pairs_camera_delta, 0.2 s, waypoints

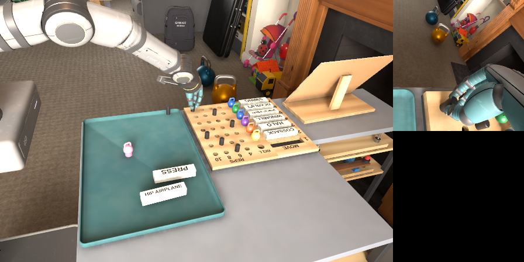R -10 -89 968, -6 76 64, 48 -55 69, 4, tips 13 30 104, 18 51 106, 3 43 104. Base. Camera 548, 5 -80 -60

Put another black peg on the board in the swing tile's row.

position x=+0 y=+4 z=+2 rotation rx=-0.4 ry=-0.1 rz=+0.0 grip=-1 thumb thumb_x=+0 thumb_y=-1 thumb_z=+0 index index_x=+0 index_y=+1 index_z=+0 middle middle_x=+0 middle_y=+1 middle_z=+0 | base forward=+1 left=-1 turn_left=+0.1
